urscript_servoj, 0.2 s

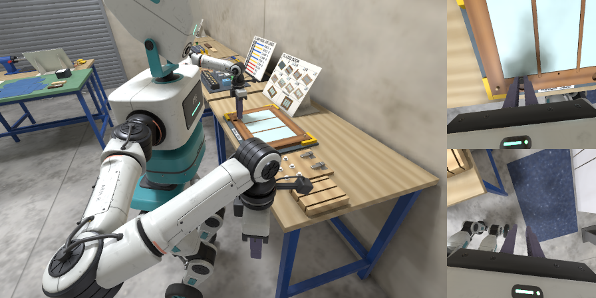R joints 75 77 -60 118 -86 105 41, 370 -366 135, 0 -1 -100, 0 -100 1, 24. L joints 80 114 -89 130 -92 81 42, 234 468 41, 0 0 -100, 44 -90 0, 13. Torso joints 339. Base. Camera 379 -660 629, -18 79 -58, 98 17 -7
servoj([1.3128, 1.3416, -1.0555, 2.0608, -1.5034, 1.8310, 0.7154]) # right
rq_move(207) # right
servoj([1.4037, 1.9899, -1.5596, 2.2711, -1.6102, 1.4186, 0.7369]) # left
rq_move(230) # left
set_torso([0.339])
set_base([0.000, 0.000, 0.0000])

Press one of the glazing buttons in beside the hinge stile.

servoj([1.3141, 1.3411, -1.0547, 2.0602, -1.5024, 1.8317, 0.7158]) # right
servoj([1.3944, 1.9873, -1.5757, 2.2698, -1.6247, 1.3961, 0.7397]) # left
rq_move(255) # left
